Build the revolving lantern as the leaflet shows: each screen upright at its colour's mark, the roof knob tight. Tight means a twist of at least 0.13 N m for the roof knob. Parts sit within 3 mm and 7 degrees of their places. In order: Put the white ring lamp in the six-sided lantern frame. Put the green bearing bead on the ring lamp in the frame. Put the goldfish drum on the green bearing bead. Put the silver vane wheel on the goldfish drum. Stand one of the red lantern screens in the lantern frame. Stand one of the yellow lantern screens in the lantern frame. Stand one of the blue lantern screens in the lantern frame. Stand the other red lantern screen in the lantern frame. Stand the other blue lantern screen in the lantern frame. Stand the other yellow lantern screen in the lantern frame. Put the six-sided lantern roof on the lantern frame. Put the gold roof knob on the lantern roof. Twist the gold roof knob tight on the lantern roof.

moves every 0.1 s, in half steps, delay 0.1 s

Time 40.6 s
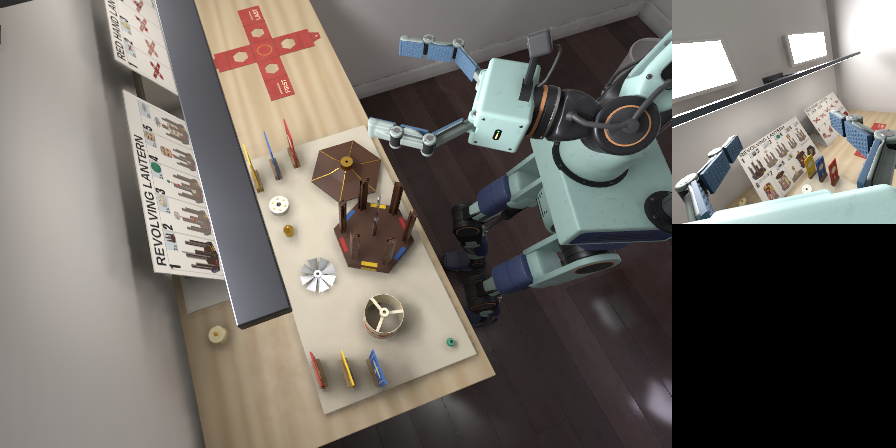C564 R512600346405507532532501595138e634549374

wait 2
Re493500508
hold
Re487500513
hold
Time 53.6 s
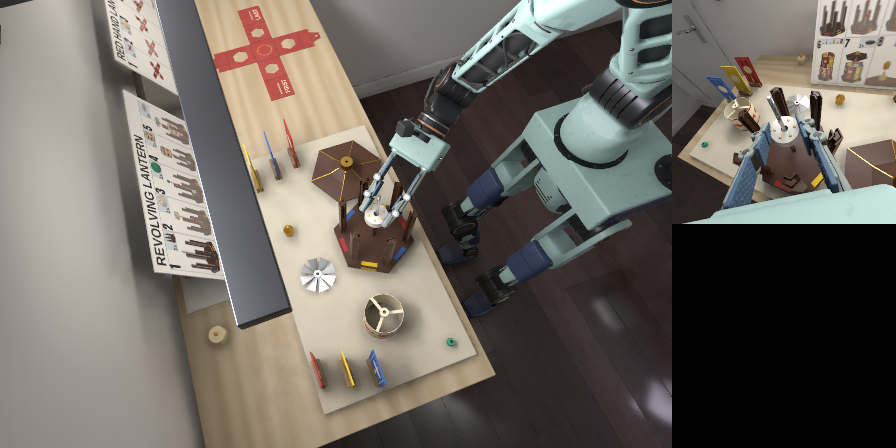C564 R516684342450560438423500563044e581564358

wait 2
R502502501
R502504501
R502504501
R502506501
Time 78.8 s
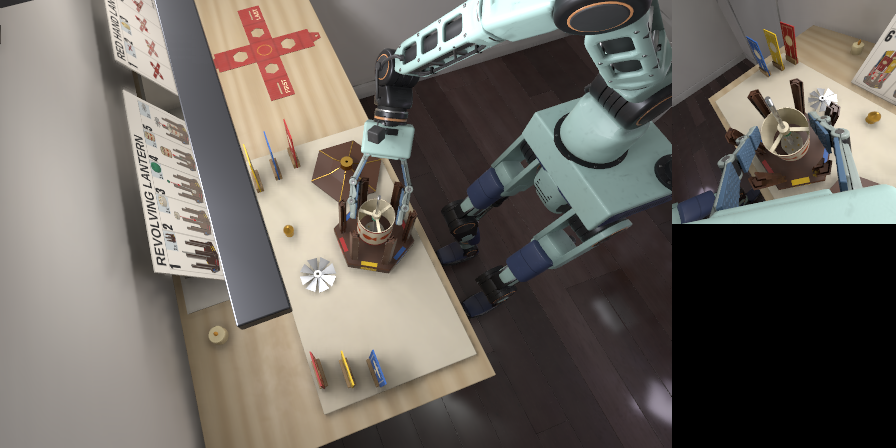C564 R515686342489569428401500516083e570572357

R500462500
R500448500
R498444499500502500500
R491444496502510501500
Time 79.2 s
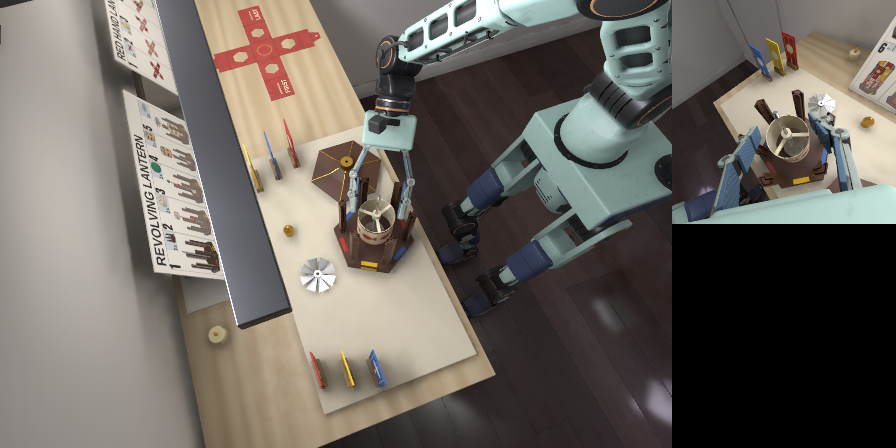C564 R515678342488569429401500516083e575568358

R480446492504520500500
R471454486505530498500
R466460484505534498500
R464466481506534496500
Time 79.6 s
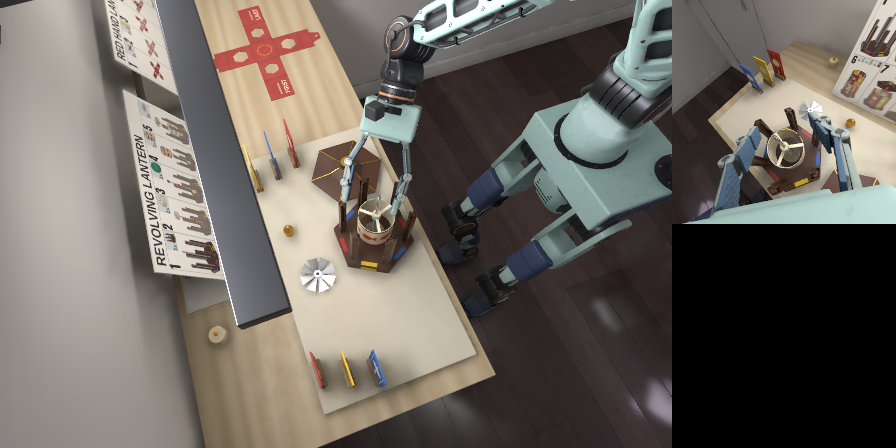C564 R510667339477572434406500533083e586560359

R461472480506536496503e542484487
R458484476506536496500e534492481
R460496477506536496504e525496482
R462502476503536497500e517500479
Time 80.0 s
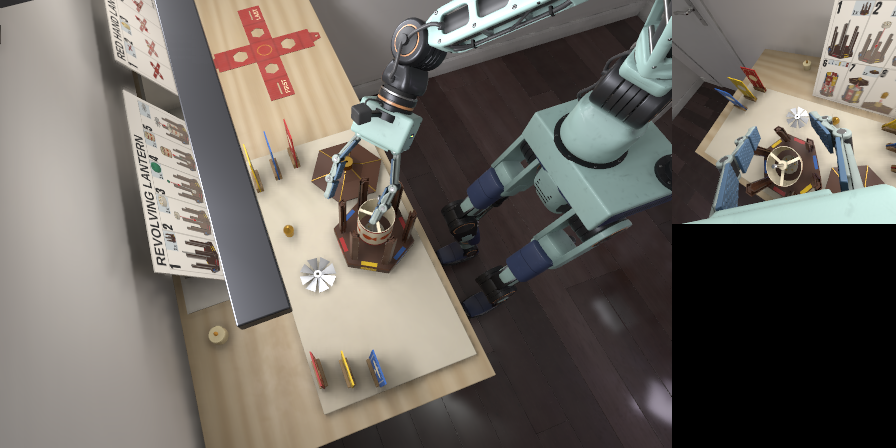C564 R501662335463576446418501557087e595557357

R464508477503536497500
R467516476506536496500
R469522476506536496503
R472526480504536495500
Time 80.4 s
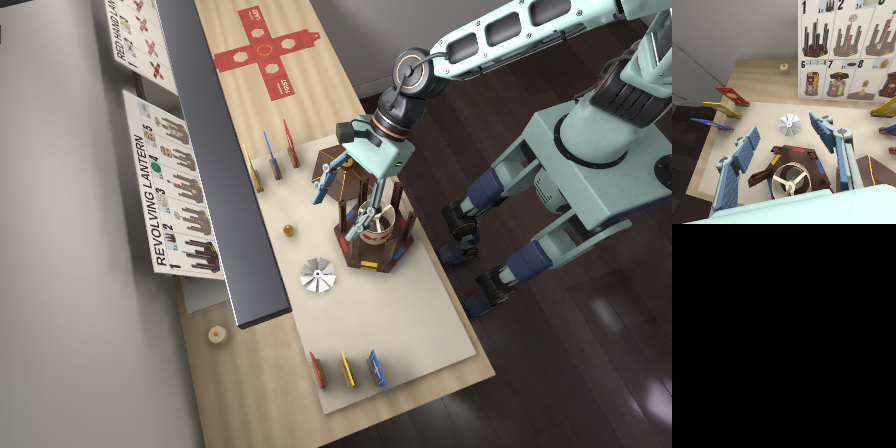C564 R494665329453579460436501577089e598558351

R475528481503536493500
R476528479503534493500
R478530480504534495500
R480534481502536494500
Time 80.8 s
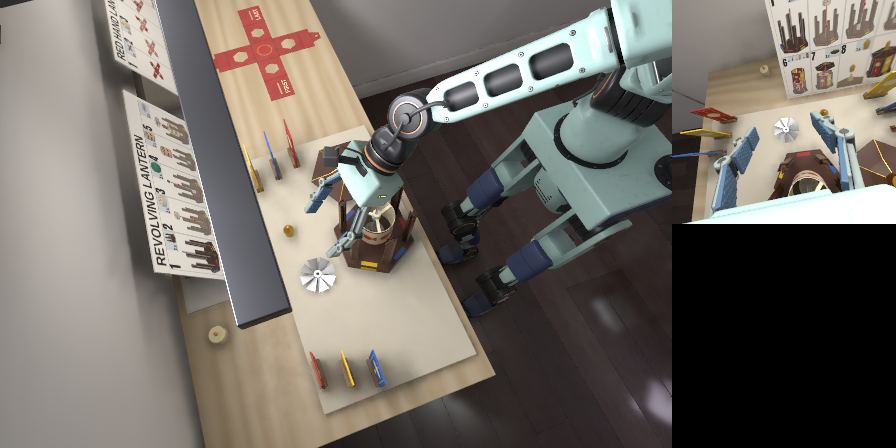C564 R488671325449582475459502591090e597563339

R482536482502538494504
R483536482502536494500
R483538482500536494500
R484540485500536494500
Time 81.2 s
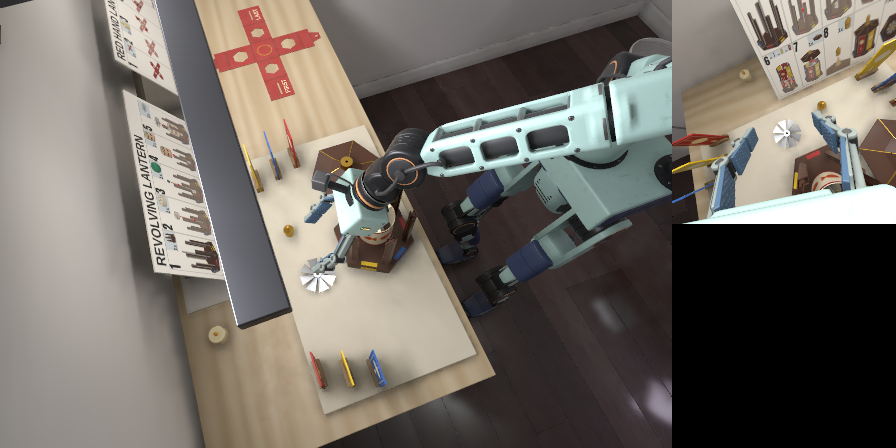C564 R484679321448585491485502599094e597575322

R487542484500536494500
R489544485500536494500
R490548487499536493500
R495552487498534495500
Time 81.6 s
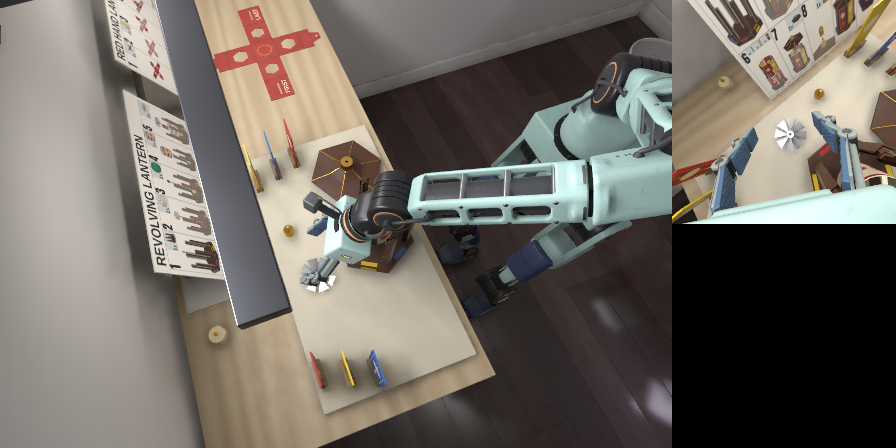C564 R482689318453588505513501599094e596592308

R499556491498534495500
R505554493498528495500
R509550499499522497500
R510534502
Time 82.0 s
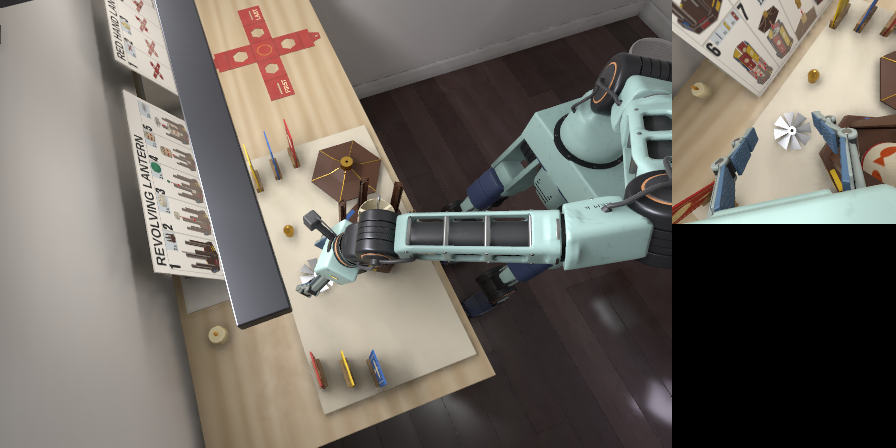C564 R482701316459590514535501594094e594608301

R508520501
R506508502498500499500
hold
hold
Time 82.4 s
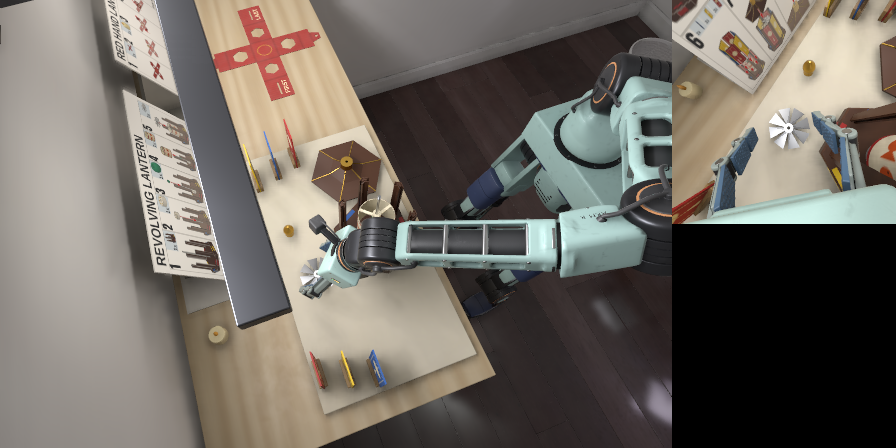C564 R483705317459590515538502592094e594611299

R500500500
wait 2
R498516504503500499500
R496530505
R494540504502500501500
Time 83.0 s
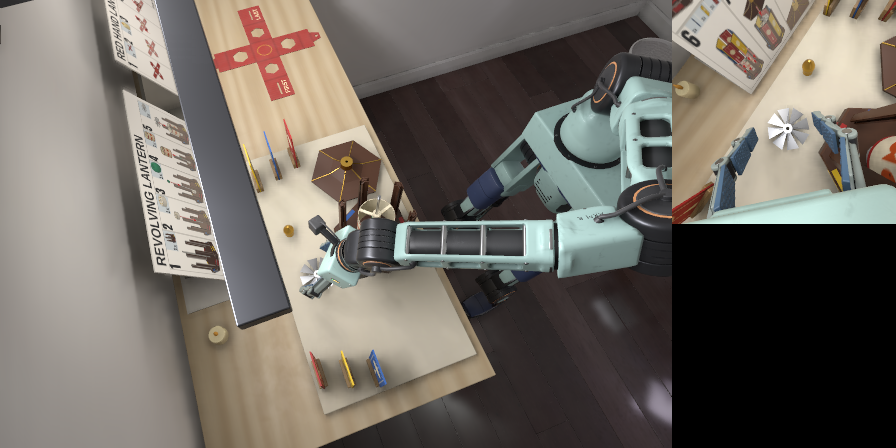C564 R483707317460590516538501592094e593611299

R496538505502500501500
R498530504
R499518502
R500508500
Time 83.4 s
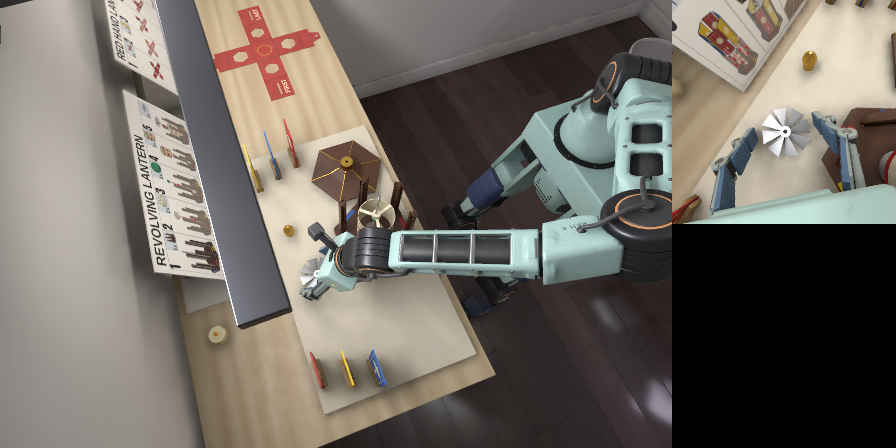C564 R482714318460590517538500592094e591616299

R501504498
hold
R500500500500500500476
hold
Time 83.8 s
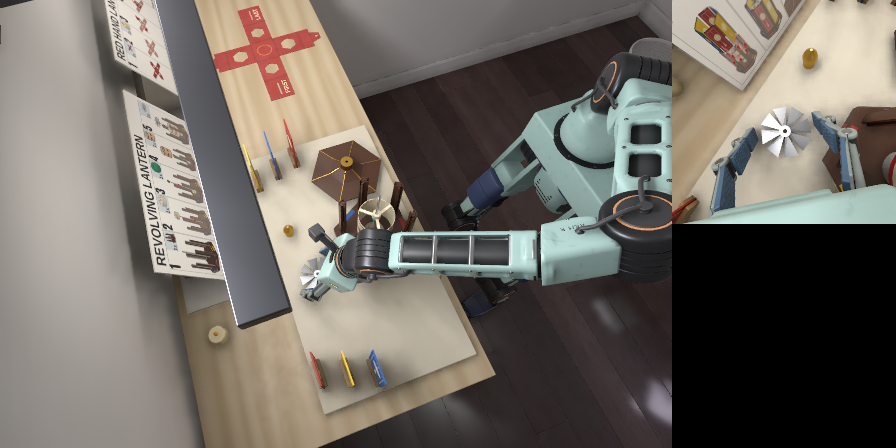C564 R483715318460590517538500592094e591617299

hold
hold
hold
hold
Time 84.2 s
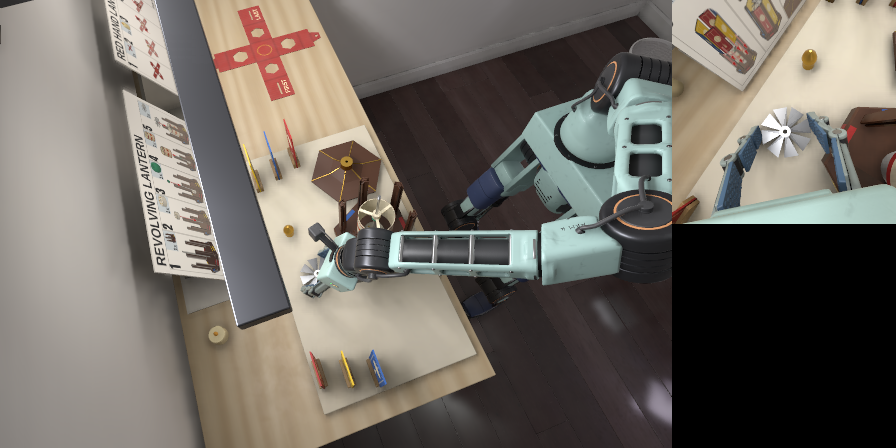C564 R483714318460590517539500592079e591617299

hold
hold
R499484497
R501460498500502500500
R503430503500506500500
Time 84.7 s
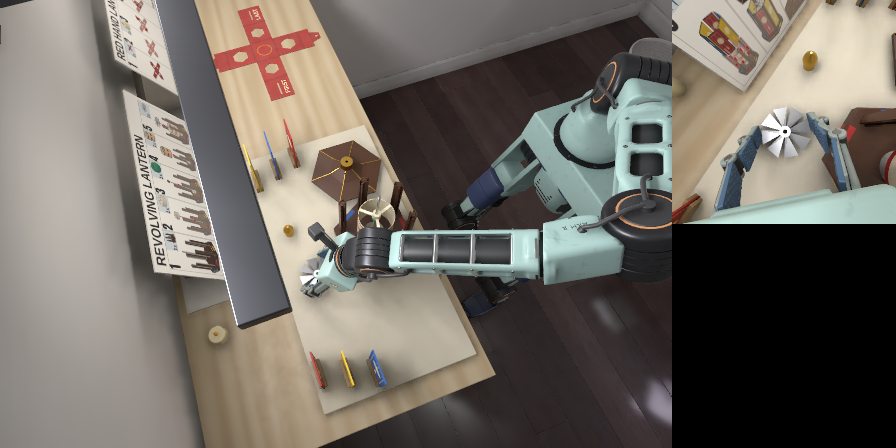C564 R482712318460590517538500592079e592616299

R504410506500508500500
R507398505500510500500
R512396507500512500500
R518394514501514498500
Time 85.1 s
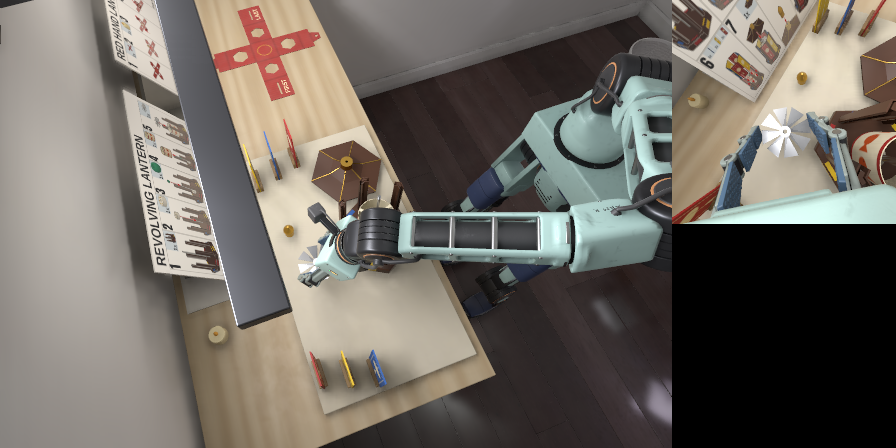C564 R484692319460590519544500590079e596608300

R525396519501514498500
R531400524502514501500
R540408529502514501500
R552418536501514498500
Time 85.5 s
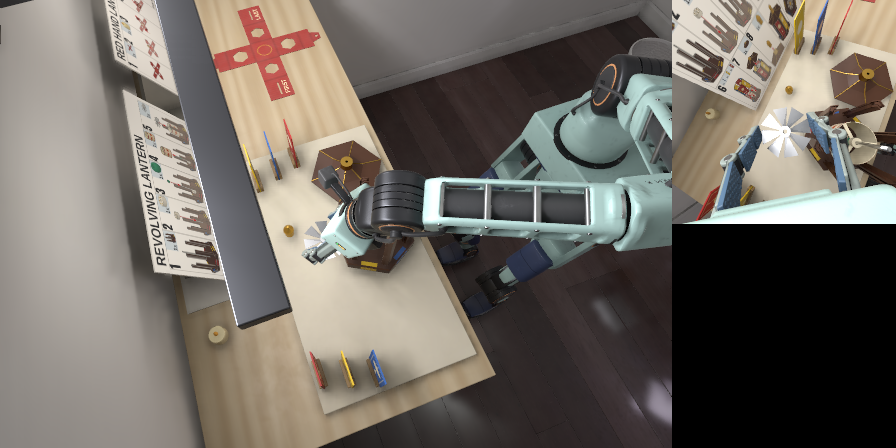C564 R490670323462590523553501585079e602599301

R564430545501514498500
R575452554501512498500
R581474557501512498500
R572498551
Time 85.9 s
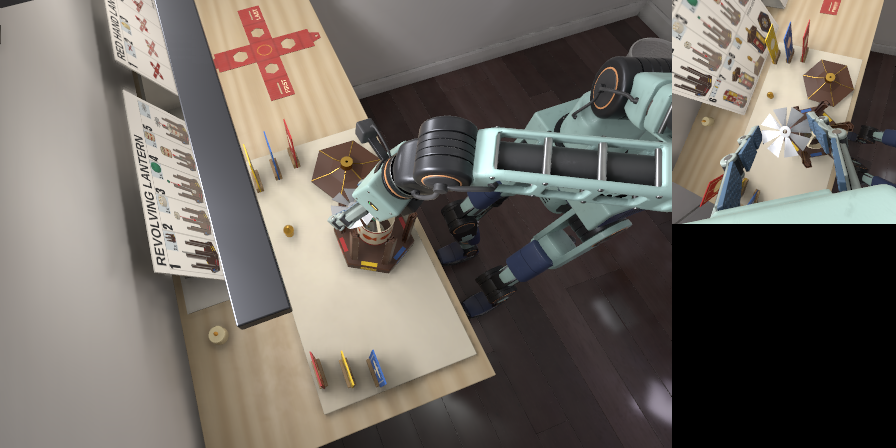C564 R504656333465590526560501580079e614590304

R556514538503506499500
R531518524
R515514510
R505510504
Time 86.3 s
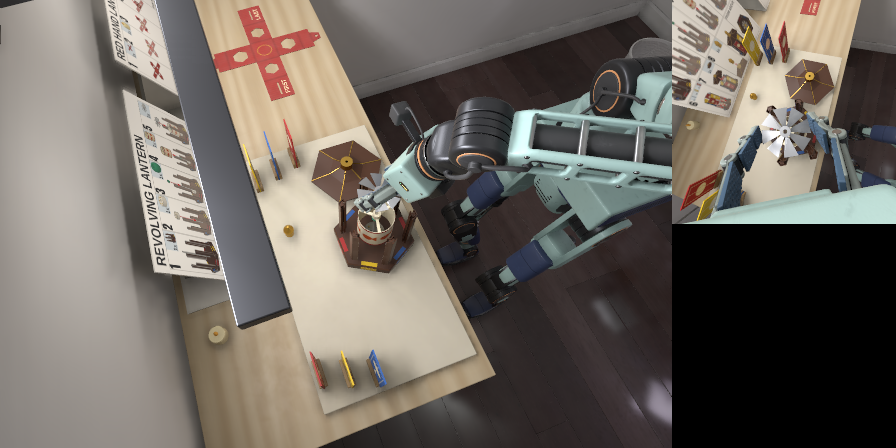C564 R514658341466590528563500577079e624588304

hold
R500502500
hold
hold
R500504500
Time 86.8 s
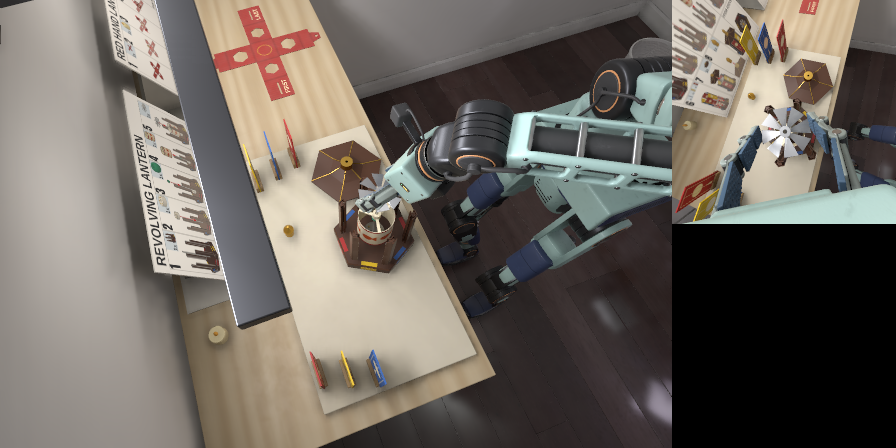C564 R514659341466590528563500577079e624588304

R498508499
R497510501
R499512502
R502512501
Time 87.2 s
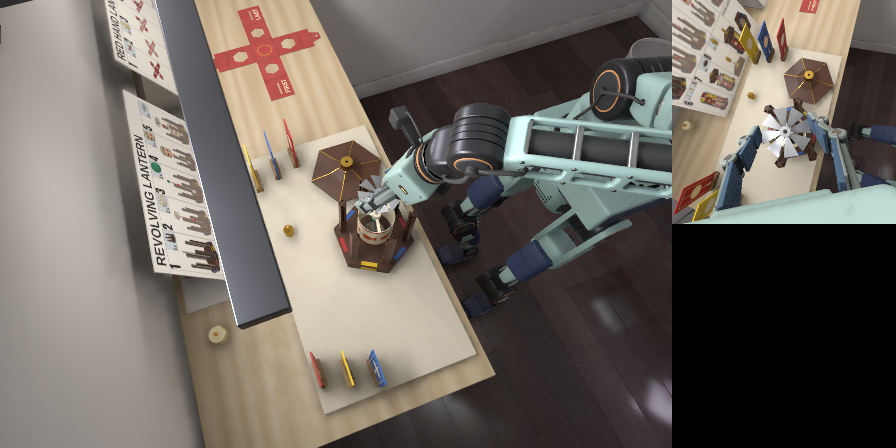C564 R514661341466590528563500577079e624588303

R500512500
R500510500
R500508500
hold
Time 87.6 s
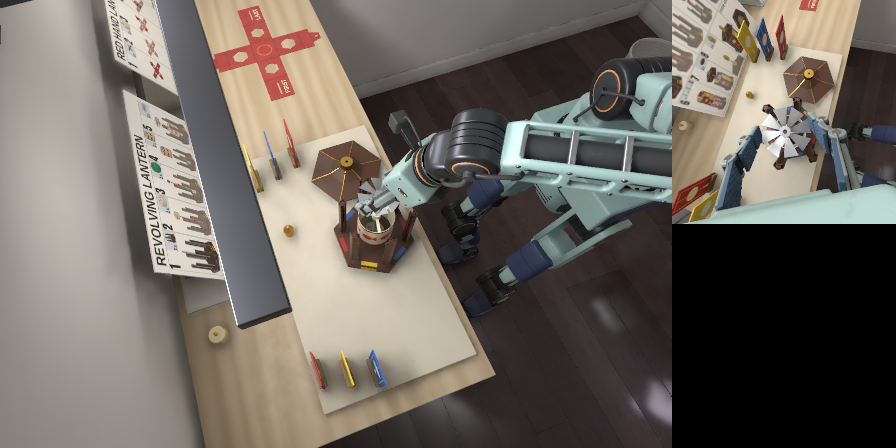C564 R514663341466590528563500577079e623589303

hold
hold
R500512500
R500524500
R500532500
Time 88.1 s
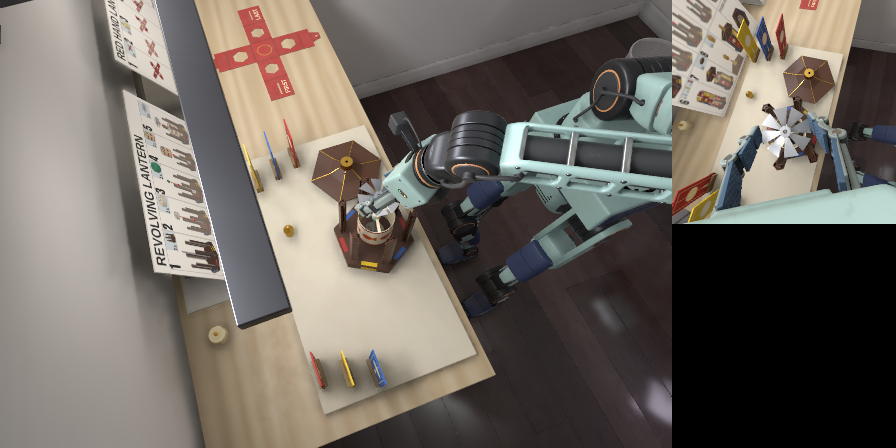C564 R514665341466590528563500577079e623590303

R500534500
R500538500
R503540499
R501538498
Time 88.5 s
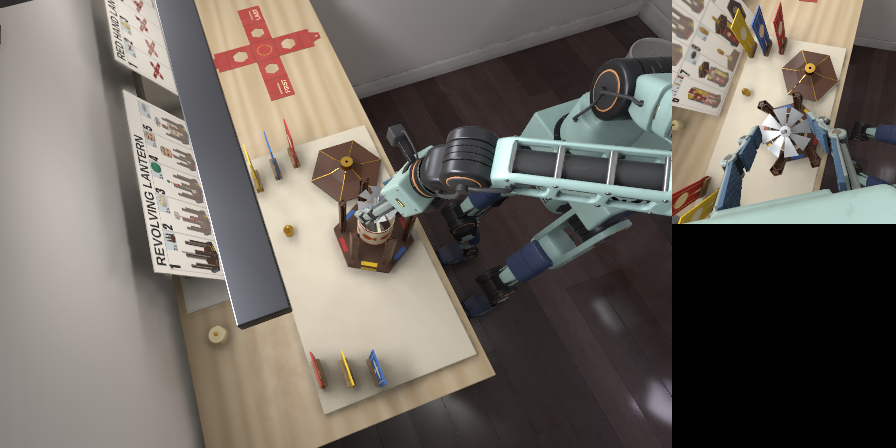C564 R514672341466590528563500577079e622592301

R500534500
R500526500
R500514500
R500506500
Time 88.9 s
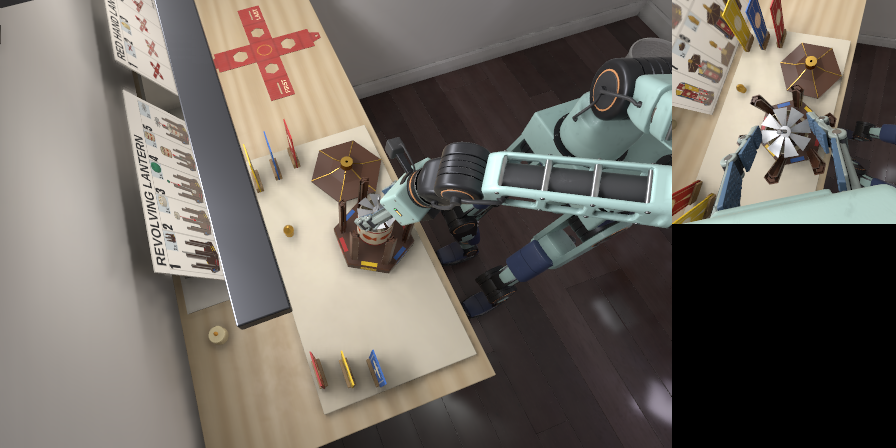C564 R514680341466590528563500577079e621594300

R500504500500500500510
R500502500500500500507
hold
hold
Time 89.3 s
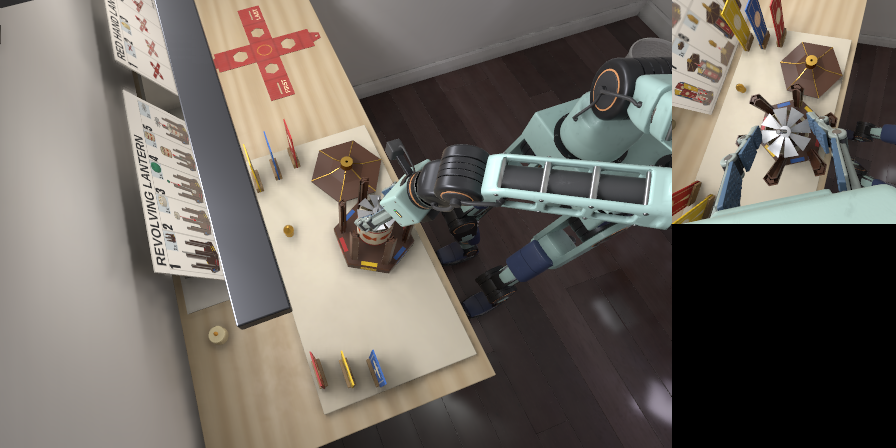C564 R514680341466590528563500577079e621594300

hold
R500502500
hold
hold
R500480500
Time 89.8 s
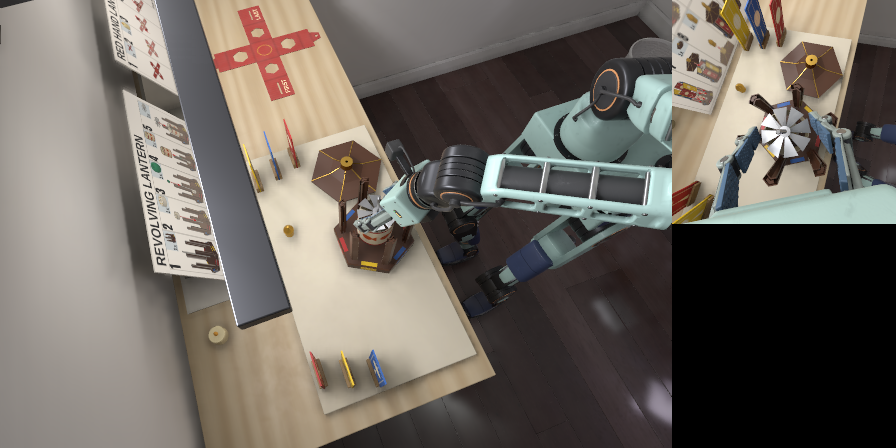C564 R514681341466590528563500577086e620595300

R499462502
R492456510502502501500
R481464520503506503494
R458472544508512507500
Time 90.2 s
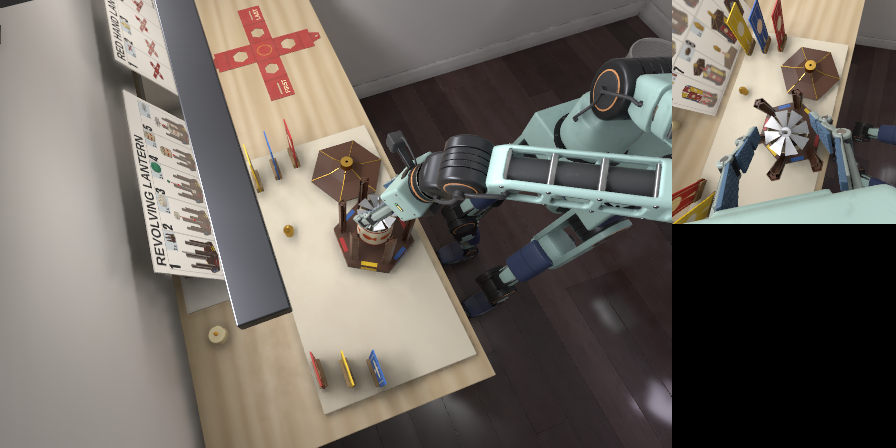C564 R514674342466589529564500577086e621593301

R439482564511518511477
R426492576514522514500
R424498581517524516470
R423502583519526516500
